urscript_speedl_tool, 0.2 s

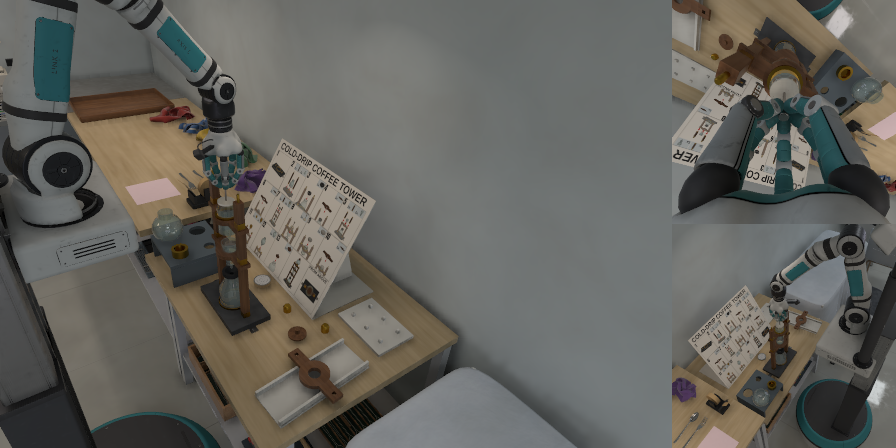R -262 571 1074, 0 100 0, -26 0 97, 8, tips 0 -13 147, 12 -4 146, 7 9 147, -7 9 147, -11 -4 147. Base. Camera 1012, 3 54 84, 100 -6 0

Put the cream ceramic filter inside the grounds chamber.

speedl(in_tool([0.004, 0.005, 0.021, 0.00, 0.00, 0.00]), a=5)
rq_move(255)
set_thumb([0.000, 0.000, 0.000])
set_index([0.000, 0.000, 0.000])
set_middle([0.000, 0.000, 0.000])
set_ring([0.000, 0.000, 0.000])
set_little([0.000, 0.000, 0.000])
set_base([0.000, 0.000, 0.00])
